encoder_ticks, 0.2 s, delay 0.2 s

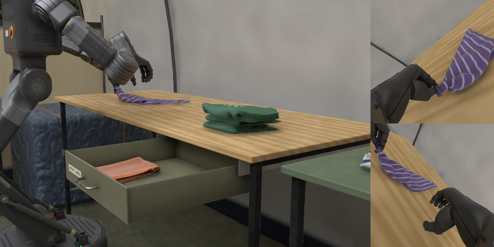R joints 40 33 -55 122 22 -78 44, 440 -59 911, 14 6 -99, 91 37 16, 50, tips 15 14 124, 21 79 125, 4 80 125, -13 80 121, -28 82 109. L joints 66 67 -93 115 18 -50 79, 481 295 862, 20 0 -98, -98 -2 -20, 0, tips 15 -40 124, 22 -52 126, 4 -44 124, -13 -47 122, -28 -49 109. Torso joints 322. Base. Camera -439 -1795 1062, 54 83 -18, 84 -55 0
2508,2421,1420,3439,2295,1157,2552,50,15,14,124,21,79,125,4,80,125,-13,80,121,-28,82,109,2796,2810,995,3353,2256,1482,2952,0,15,-40,124,22,-52,126,4,-44,124,-13,-47,122,-28,-49,109,322,0,0,2048

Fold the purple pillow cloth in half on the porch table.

2504,2440,1412,3458,2276,1195,2558,50,15,14,124,21,79,125,4,79,125,-13,80,121,-28,82,109,2823,2780,1029,3385,2254,1384,2972,0,22,-83,98,18,-24,112,6,-35,118,-13,-47,122,-28,-49,109,323,0,0,2048
